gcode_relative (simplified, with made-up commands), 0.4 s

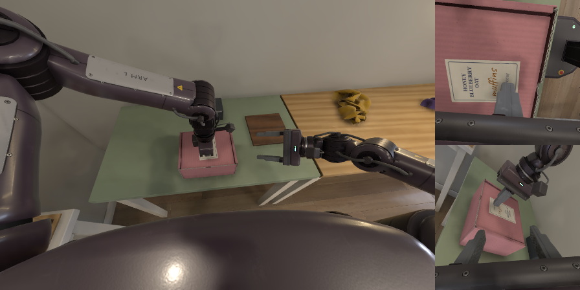R 377 -184 219, 35 86 -36, 71 0 70, 70. L 417 5 130, 0 0 -100, -100 0 0, 0. Base. Head -6 57. Camera 124 -10 647, 53 -5 -84, -10 -100 0

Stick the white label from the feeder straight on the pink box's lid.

T1 G91 G1 X-0.8 Y0.1 Z0.3
T2 G91 G1 X-3.4 Y41.9 Z59.6 A-0.3 B0.1 C0.0 S44.6
